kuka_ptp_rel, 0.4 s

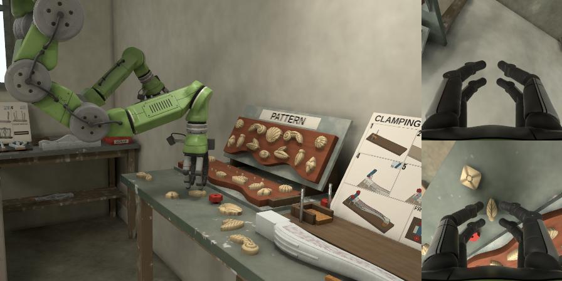R joints 6 -26 67 68 53 -138 -1, 443 -238 39, 0 0 -100, 67 74 0, 26, tips 18 -21 147, 18 21 146, -18 21 147, -18 -21 147. L joints 11 -12 58 86 38 -115 -39, 586 299 205, 59 12 -80, -37 92 -13, 19, tips 19 17 147, 18 -18 147, -18 -18 147, -18 17 147. Torso joints 750. Base. Camera -111 -1268 371, 50 85 -17, 87 -50 2

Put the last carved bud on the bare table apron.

R: PTP_REL {A1 0.03, A2 0.57, A3 -0.97, A4 -0.15, A5 -0.71, A6 0.98, A7 -0.48}
R: GRIP(25.9)
L: GRIP(19.6)
